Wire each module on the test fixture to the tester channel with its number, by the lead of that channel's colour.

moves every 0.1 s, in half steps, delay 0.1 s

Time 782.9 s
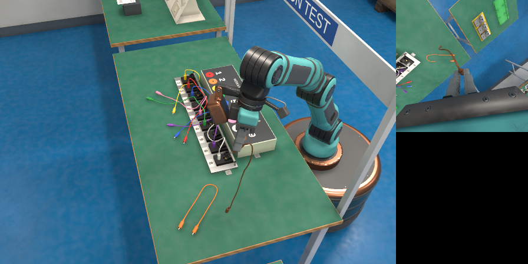C547 R524684406481595474489472405010

R374504539467488497500
R357508545464486497500
R349508550463486499500
R349510555464486502500
R350510560466488503500
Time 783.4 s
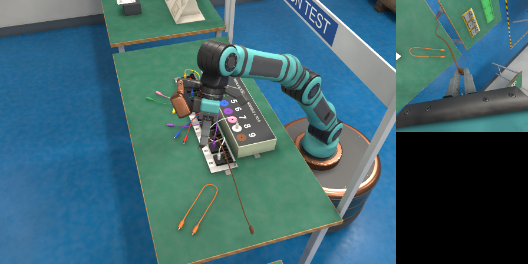C547 R499686412486588454495453412010

R354516567467488504500
R357522576472488504500
R364528584476488505500
R379540598486488504500
R397554611496488502500
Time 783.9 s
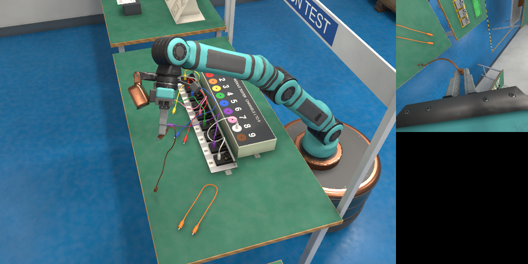C547 R470690425489576436504436423010

R429572623508486498500
R465586630518486492500
R504600630530484488500
R536608628537484485500
R558612625541482482500
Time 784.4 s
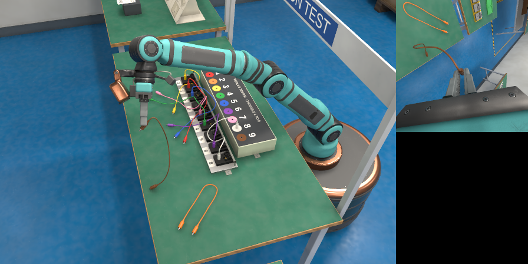C547 R456705449497579439510439421010

R574610623542482481500
R585606623543482479500
R591602621545482478500
R594596623545480475500
R598592625546480474500
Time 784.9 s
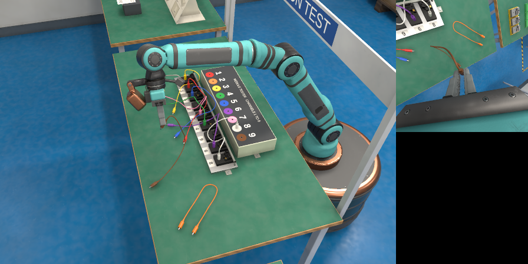C547 R469728473515592464513462409010

R599588626545480471500
R602586623543480470500
R596592613542480469500
R591598598537482469500
R577598578532486473500
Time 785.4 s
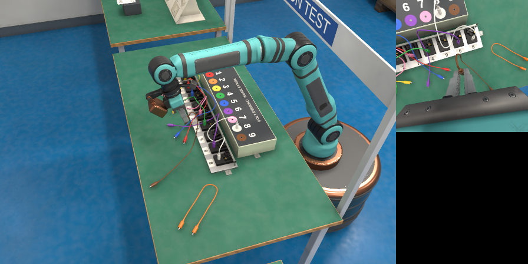C547 R489747497536593495521486403010

R565588559526488476500
R545566538519492483500
R528542524512496488500
R516524512506498494500
R509512508504498498500
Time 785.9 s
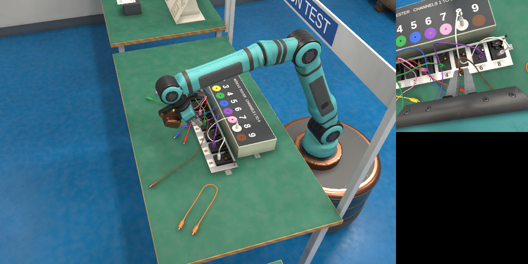C547 R501764509550586513527499404010

R506506506
hold
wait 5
R500498500
hold
hold
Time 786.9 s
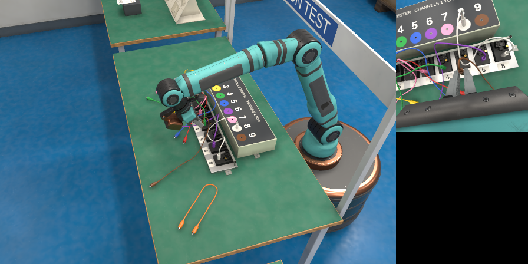C547 R502766509550585515528500404010

hold
hold
R509498508
R516502516
R519514518
R518530517
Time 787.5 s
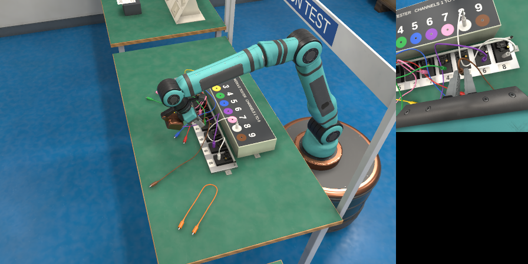C547 R503766511550585515528500404010

R513548510
R506558506
R505552503
R506540501
R518524501
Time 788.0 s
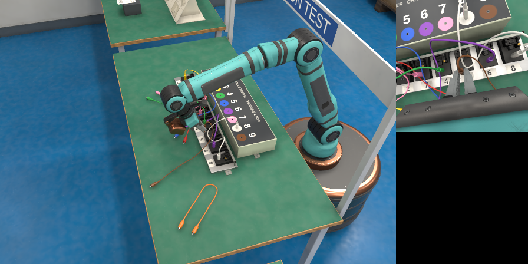C547 R504776512551585515528500404010

R526512499
R531504499
R531500499
R522500499
R513500501
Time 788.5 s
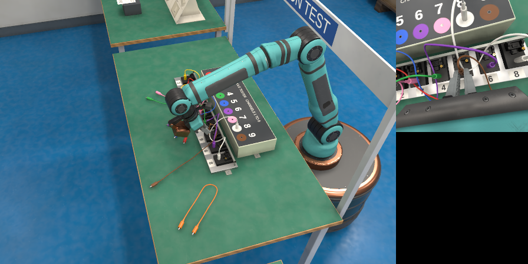C547 R509778512550585515528500404010

R506506501
R502508501
R498510499
R496510500
R494510499
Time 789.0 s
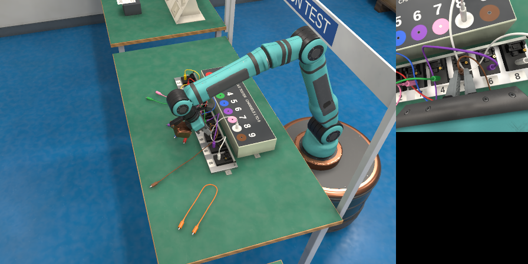C547 R510779512551585515528500404010

R494514499
R496518500
R500524500
R500524500499500502500
hold
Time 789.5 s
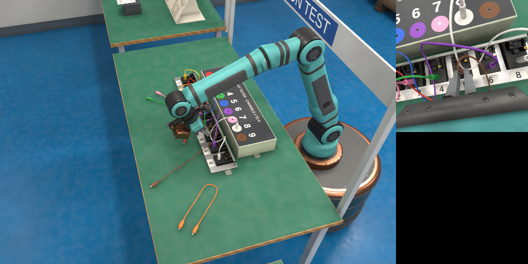C547 R509781511552584515528500404011

hold
hold
R497514501
R502514501
R503514502
hold
R502514501
hold
hold
R500504500
R500496500
R502494501
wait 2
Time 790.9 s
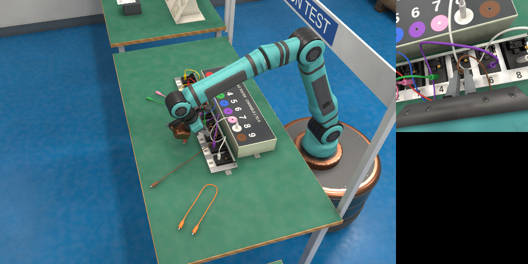C547 R509781511552584515528500404011

R500492500499500502513
hold
hold
hold
hold
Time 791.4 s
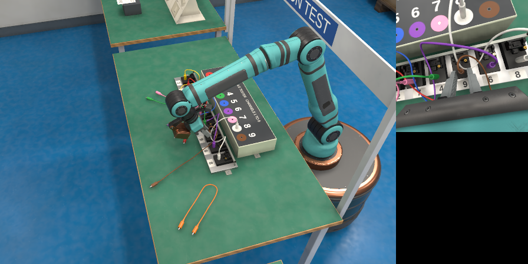C547 R509781511551585515528500404024

hold
R496486500
R483468497
R464436490499500502500
R445406486497500505500
R432382481497500510500
R425374477495500513500
